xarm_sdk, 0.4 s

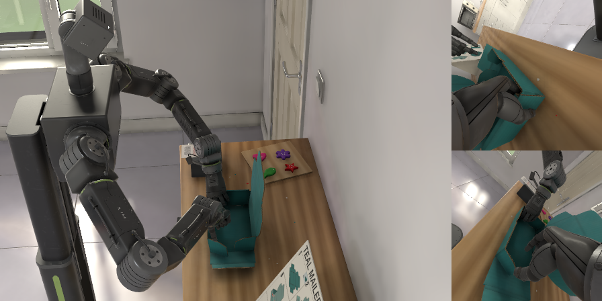R 392 -120 105, 10 -2 -99, 23 97 0, 23, tips 13 15 105, 12 64 105, 5 37 62, -8 34 55, -18 33 50. L 408 107 21, 27 17 -95, 9 97 21, 6, tips 12 -30 104, 17 -49 106, 3 -48 105, -11 -45 102, -23 -45 92. Base. Camera 363 -1424 1397, 4 80 -60, 100 -6 -2
right.set_servo_cartesian([392.5, -119.8, 105.3, 179.8, 6.0, 166.9])
right.set_gripper_position(243)
right.move_thumb(12.5, 14.6, 104.5)
right.move_index(12.3, 64.0, 105.3)
right.move_middle(5.4, 36.6, 61.9)
right.move_ring(-8.4, 33.9, 55.5)
right.move_little(-17.8, 33.3, 49.6)
left.set_servo_cartesian([408.1, 107.4, 20.9, 167.7, 14.6, 171.4])
left.set_gripper_position(60)
left.move_thumb(12.3, -30.1, 104.2)
left.move_index(17.2, -48.6, 105.6)
left.move_middle(3.0, -48.1, 105.1)
left.move_ring(-10.7, -45.3, 102.3)
left.move_little(-22.8, -44.8, 91.8)
base.move(0.0, 0.0, 0.0)

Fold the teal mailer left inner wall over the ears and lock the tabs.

right.set_servo_cartesian([395.9, -117.9, 56.4, 179.8, 6.0, 164.9])
right.set_gripper_position(245)
right.move_thumb(12.7, 14.7, 104.5)
right.move_index(12.2, 63.9, 105.3)
right.move_middle(5.4, 36.6, 61.6)
right.move_ring(-8.3, 34.1, 54.7)
right.move_little(-17.5, 33.3, 49.6)
left.set_servo_cartesian([408.1, 107.4, 20.8, 167.7, 14.6, 171.4])
left.set_gripper_position(0)
left.move_thumb(11.4, -41.1, 100.2)
left.move_index(16.9, -41.9, 103.4)
left.move_middle(3.2, -46.1, 104.0)
left.move_ring(-9.8, -42.4, 101.4)
left.move_little(-22.9, -44.8, 91.8)
base.move(0.2, 0.0, 0.0)
